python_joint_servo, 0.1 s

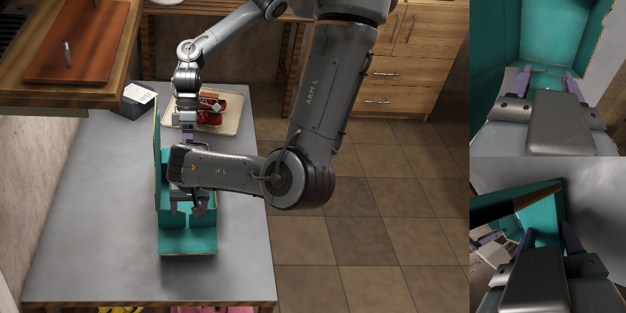R joints -7 24 -28 83 -51 -30 76, 273 -106 88, 1 52 -86, -1 -86 -52, 56. L joints 12 32 -61 88 -44 -42 12, 277 112 86, 0 -21 -98, -100 0 0, 63. Torso joints 678. Base. Camera 314 908 964, -13 -74 -66, -99 11 8
right.servo_j([-0.122, 0.423, -0.484, 1.456, -0.888, -0.527, 1.334])
right.gripper.move(0.056)
left.servo_j([0.216, 0.564, -1.066, 1.531, -0.775, -0.736, 0.212])
left.gripper.move(0.063)
torso.move(0.678)
base.move(0.000, 0.000, 0.000)

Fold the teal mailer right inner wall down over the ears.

right.servo_j([-0.175, 0.404, -0.569, 1.541, -0.630, -0.684, 1.249])
left.servo_j([0.214, 0.561, -1.073, 1.519, -0.760, -0.737, 0.202])
left.gripper.move(0.064)
